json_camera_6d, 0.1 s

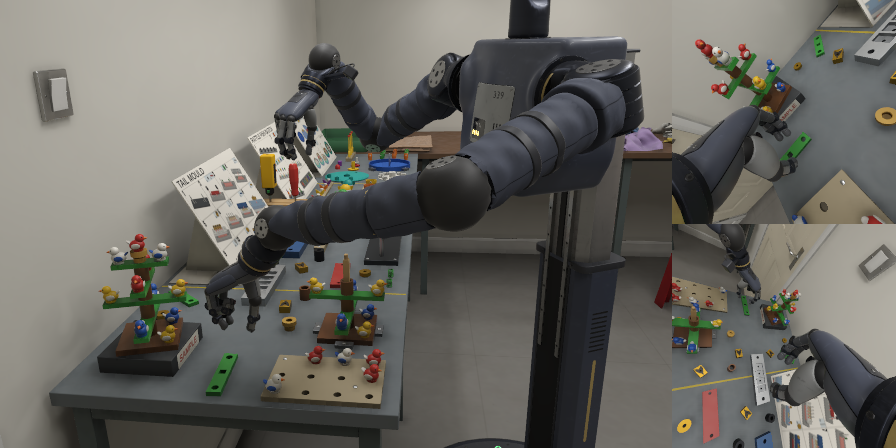R -82 -164 1292, 4 95 31, -70 25 -67, 38, tips 15 20 124, 24 73 125, 6 73 126, -10 41 66, -21 39 60. L -176 177 1028, 4 95 31, 91 9 -40, 35, tips 15 -22 124, 24 -72 125, 6 -72 126, -10 -40 66, -21 -39 59. Base. Camera 1374, -3 -95 -31
{"right": {"position": [-0.082, -0.164, 1.292], "rotation": [0.710, 0.195, -0.676, -0.703, 0.246, -0.667], "gripper": 0.038, "thumb": [0.015, 0.020, 0.124], "index": [0.024, 0.073, 0.125], "middle": [0.006, 0.073, 0.126], "ring": [-0.010, 0.041, 0.066], "little": [-0.021, 0.039, 0.060]}, "left": {"position": [-0.176, 0.177, 1.028], "rotation": [0.406, -0.296, 0.864, 0.913, 0.093, -0.397], "gripper": 0.035, "thumb": [0.015, -0.022, 0.124], "index": [0.024, -0.072, 0.125], "middle": [0.006, -0.072, 0.126], "ring": [-0.010, -0.040, 0.066], "little": [-0.021, -0.039, 0.059]}, "base": [0.000, 0.000, 0.000]}

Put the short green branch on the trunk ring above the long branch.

{"right": {"position": [-0.082, -0.164, 1.292], "rotation": [0.710, 0.195, -0.676, -0.703, 0.246, -0.667], "gripper": 0.038, "thumb": [0.015, 0.020, 0.124], "index": [0.024, 0.073, 0.125], "middle": [0.006, 0.074, 0.126], "ring": [-0.010, 0.041, 0.066], "little": [-0.021, 0.039, 0.060]}, "left": {"position": [-0.190, 0.191, 1.018], "rotation": [0.242, -0.309, 0.920, 0.970, 0.040, -0.241], "gripper": 0.035, "thumb": [0.015, -0.022, 0.124], "index": [0.024, -0.072, 0.125], "middle": [0.006, -0.072, 0.126], "ring": [-0.010, -0.041, 0.065], "little": [-0.021, -0.039, 0.059]}, "base": [0.000, 0.000, 0.000]}
